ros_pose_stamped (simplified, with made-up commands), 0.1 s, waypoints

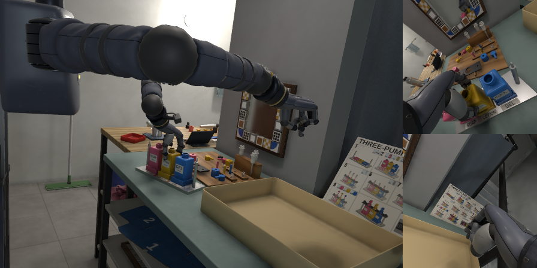R 685 -332 297, 43 1 -90, 90 -1 43, 0, tips 21 44 80, 18 47 124, 6 44 75, -10 40 66, -22 39 60. L 465 84 96, 2 2 -100, -87 -49 -3, 44, tips 14 -16 124, 23 -74 125, 6 -75 125, -10 -43 56, -22 -42 51. Base. Camera 91 -1023 456, 39 89 -22, 92 -37 12
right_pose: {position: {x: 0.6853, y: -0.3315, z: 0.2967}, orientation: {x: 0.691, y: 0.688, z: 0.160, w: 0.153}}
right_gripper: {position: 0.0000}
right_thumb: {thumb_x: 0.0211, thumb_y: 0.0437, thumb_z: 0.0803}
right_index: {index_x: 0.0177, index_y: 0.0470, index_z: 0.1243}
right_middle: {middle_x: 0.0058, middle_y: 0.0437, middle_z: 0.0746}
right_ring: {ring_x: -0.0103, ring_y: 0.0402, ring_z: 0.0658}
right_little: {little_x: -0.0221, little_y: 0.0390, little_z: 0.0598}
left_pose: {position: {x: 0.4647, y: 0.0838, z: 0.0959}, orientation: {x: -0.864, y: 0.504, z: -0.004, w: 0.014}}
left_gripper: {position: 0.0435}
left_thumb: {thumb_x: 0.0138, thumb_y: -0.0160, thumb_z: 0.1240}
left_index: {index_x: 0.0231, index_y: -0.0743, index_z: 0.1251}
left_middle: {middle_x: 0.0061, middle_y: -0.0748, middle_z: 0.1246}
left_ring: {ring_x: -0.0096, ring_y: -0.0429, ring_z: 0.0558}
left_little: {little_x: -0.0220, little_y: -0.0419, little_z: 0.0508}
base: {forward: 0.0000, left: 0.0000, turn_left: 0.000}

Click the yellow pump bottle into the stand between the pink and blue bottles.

right_pose: {position: {x: 0.6877, y: -0.3322, z: 0.2945}, orientation: {x: 0.691, y: 0.689, z: 0.159, w: 0.152}}
right_thumb: {thumb_x: 0.0211, thumb_y: 0.0439, thumb_z: 0.0800}
right_index: {index_x: 0.0176, index_y: 0.0472, index_z: 0.1239}
right_ring: {ring_x: -0.0103, ring_y: 0.0402, ring_z: 0.0657}
right_little: {little_x: -0.0225, little_y: 0.0383, little_z: 0.0600}
left_pose: {position: {x: 0.4638, y: 0.0845, z: 0.0835}, orientation: {x: -0.864, y: 0.504, z: 0.002, w: 0.013}}
left_gripper: {position: 0.0294}
left_thumb: {thumb_x: 0.0178, thumb_y: -0.0511, thumb_z: 0.1140}
left_index: {index_x: 0.0223, index_y: -0.0563, index_z: 0.1211}
left_middle: {middle_x: 0.0062, middle_y: -0.0584, middle_z: 0.1202}
left_ring: {ring_x: -0.0098, ring_y: -0.0424, ring_z: 0.0560}
left_little: {little_x: -0.0215, little_y: -0.0413, little_z: 0.0518}
